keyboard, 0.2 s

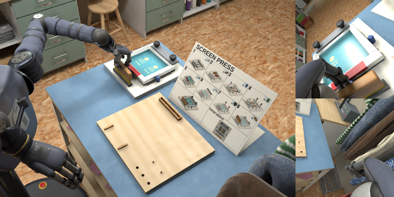R -236 734 425, 0 100 0, 99 0 -15, 96, tips 15 -12 123, 21 106 124, 4 106 125, -13 107 122, -28 104 102. L -118 977 1145, -5 100 -2, -81 -6 -58, 15, tips 14 -31 124, 24 -61 125, 6 -61 125, -10 -42 56, -22 -41 51. Base. Camera 1933, 0 72 69, 100 0 0

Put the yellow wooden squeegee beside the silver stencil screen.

L> a3 f1 i1 l2 x14
